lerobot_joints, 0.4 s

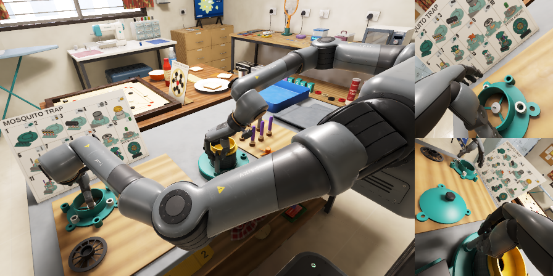R joints 89 21 -83 90 -123 56 -121, 458 201 115, 2 0 -100, 77 63 2, 9, tips 17 33 123, 24 58 124, 6 58 124, -14 43 56. L joints 27 65 -15 63 74 -55 -14, 617 601 79, -1 0 -100, -100 1 1, 96, tips 17 23 117, 30 -116 118, 6 -117 119, -19 -117 115. Torso joints 603. Base. Camera -22 574 598, 68 -48 -55, -60 -80 -4
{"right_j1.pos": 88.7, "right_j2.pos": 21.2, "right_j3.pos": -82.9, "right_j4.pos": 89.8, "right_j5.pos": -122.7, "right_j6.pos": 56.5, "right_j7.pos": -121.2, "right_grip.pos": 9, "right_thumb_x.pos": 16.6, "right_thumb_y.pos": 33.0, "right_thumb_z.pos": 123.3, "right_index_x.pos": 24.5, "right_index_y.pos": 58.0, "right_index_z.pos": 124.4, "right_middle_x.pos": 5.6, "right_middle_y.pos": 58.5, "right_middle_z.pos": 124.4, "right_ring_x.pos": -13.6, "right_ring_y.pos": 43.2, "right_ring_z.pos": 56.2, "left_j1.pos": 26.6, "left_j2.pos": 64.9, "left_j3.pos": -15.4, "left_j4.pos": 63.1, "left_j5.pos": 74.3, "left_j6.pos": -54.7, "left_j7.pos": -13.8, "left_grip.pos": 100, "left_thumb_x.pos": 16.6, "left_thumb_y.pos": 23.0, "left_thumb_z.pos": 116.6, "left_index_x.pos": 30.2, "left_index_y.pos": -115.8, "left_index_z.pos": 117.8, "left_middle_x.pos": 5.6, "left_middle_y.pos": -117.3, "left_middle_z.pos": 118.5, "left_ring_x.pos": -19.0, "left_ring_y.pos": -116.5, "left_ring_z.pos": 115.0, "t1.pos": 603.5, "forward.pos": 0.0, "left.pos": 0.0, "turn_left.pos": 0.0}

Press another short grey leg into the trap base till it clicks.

{"right_j1.pos": 87.9, "right_j2.pos": 20.4, "right_j3.pos": -83.7, "right_j4.pos": 88.8, "right_j5.pos": -123.6, "right_j6.pos": 55.6, "right_j7.pos": -121.0, "right_grip.pos": 0, "right_thumb_x.pos": 21.6, "right_thumb_y.pos": 65.1, "right_thumb_z.pos": 108.3, "right_index_x.pos": 23.5, "right_index_y.pos": 41.9, "right_index_z.pos": 117.4, "right_middle_x.pos": 5.6, "right_middle_y.pos": 42.4, "right_middle_z.pos": 116.3, "right_ring_x.pos": -13.6, "right_ring_y.pos": 42.2, "right_ring_z.pos": 57.2, "left_j1.pos": 27.1, "left_j2.pos": 64.6, "left_j3.pos": -15.7, "left_j4.pos": 62.3, "left_j5.pos": 74.3, "left_j6.pos": -54.8, "left_j7.pos": -14.3, "left_grip.pos": 100, "left_thumb_x.pos": 16.6, "left_thumb_y.pos": 22.9, "left_thumb_z.pos": 116.0, "left_index_x.pos": 29.7, "left_index_y.pos": -115.8, "left_index_z.pos": 118.1, "left_middle_x.pos": 5.6, "left_middle_y.pos": -117.4, "left_middle_z.pos": 118.5, "left_ring_x.pos": -19.4, "left_ring_y.pos": -116.5, "left_ring_z.pos": 115.0, "t1.pos": 603.2, "forward.pos": 0.0, "left.pos": 0.0, "turn_left.pos": 0.0}
